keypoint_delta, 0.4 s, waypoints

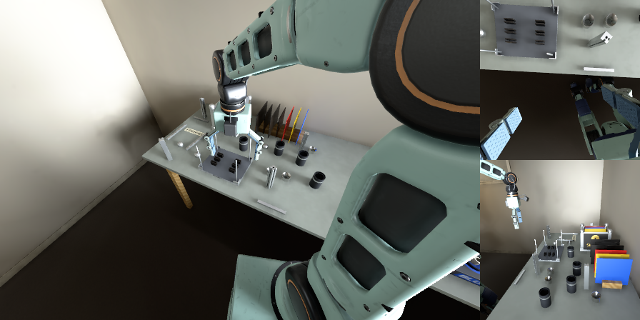R -20 403 383, 0 100 0, 99 0 -13, 138. Base. Head 8 48. Camera 704, 0 74 67, 100 0 0

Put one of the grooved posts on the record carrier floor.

R499500501500501499500501499 B520554459
